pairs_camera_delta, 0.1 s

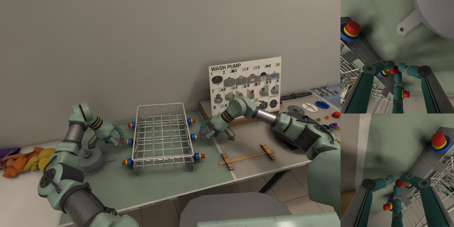R 174 117 835, -57 63 53, -82 -37 -44, 16, tips 0 -16 147, 15 8 147, -14 8 147. L -256 145 815, 46 62 64, -89 38 26, 13, tips 0 11 144, 16 -6 145, -15 -6 146. Base. Camera 1571, -2 -72 -69

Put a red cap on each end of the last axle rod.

R: position x=-6 y=+0 z=-1 rotation rx=+0.0 ry=+0.0 rz=-0.4 grip=-15 thumb thumb_x=+0 thumb_y=+0 thumb_z=+0 index index_x=-12 index_y=-2 index_z=-5 middle middle_x=+10 middle_y=-1 middle_z=-4 | L: position x=+5 y=-1 z=+0 rotation rx=+0.2 ry=+1.9 rz=-1.3 grip=-13 thumb thumb_x=+0 thumb_y=+0 thumb_z=+0 index index_x=-6 index_y=+1 index_z=-2 middle middle_x=+6 middle_y=+1 middle_z=-3 | base forward=+0 left=+0 turn_left=+0.0
